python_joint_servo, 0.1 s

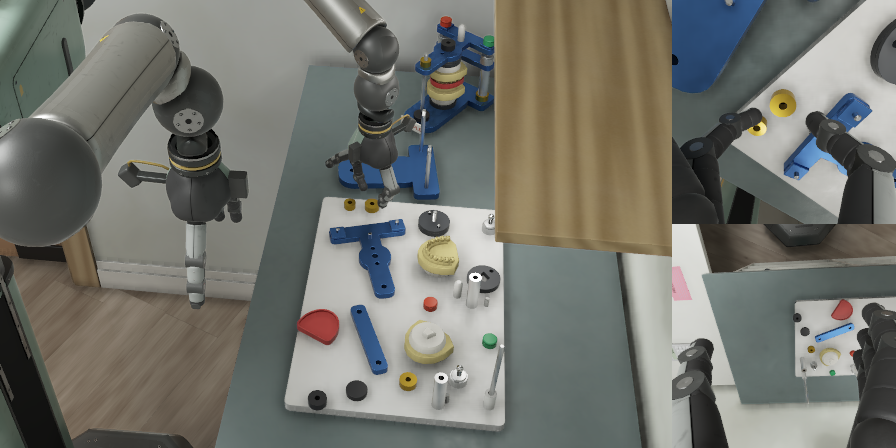R joints 131 37 -104 139 -72 30 103, 351 -134 379, 0 0 -100, 0 100 0, 126, tips 0 -75 145, 23 74 147, 0 74 147, -23 74 147. L joints 90 45 -125 85 -54 3 -98, 537 349 59, 0 -1 -100, 67 -74 0, 39, tips 0 29 144, 23 -103 129, 0 -27 146, -23 -103 129. Torso joints 896. Base. Camera 585 -939 1223, -6 72 -70, 100 9 0
right.servo_j([2.291, 0.639, -1.824, 2.422, -1.254, 0.516, 1.793])
right.gripper.move(0.126)
right.move_thumb(0.000, -0.075, 0.145)
right.move_index(0.023, 0.074, 0.147)
right.move_middle(0.000, 0.074, 0.147)
right.move_ring(-0.023, 0.074, 0.147)
left.servo_j([1.569, 0.793, -2.190, 1.483, -0.948, 0.053, -1.703])
left.gripper.move(0.039)
left.move_thumb(0.000, 0.029, 0.144)
left.move_index(0.023, -0.103, 0.129)
left.move_middle(0.000, -0.027, 0.146)
left.move_ring(-0.023, -0.103, 0.129)
torso.move(0.896)
base.move(0.000, 0.000, 0.000)

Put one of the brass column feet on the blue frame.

left.servo_j([1.530, 0.777, -2.192, 1.451, -0.916, 0.045, -1.711])
left.move_middle(0.000, -0.028, 0.147)
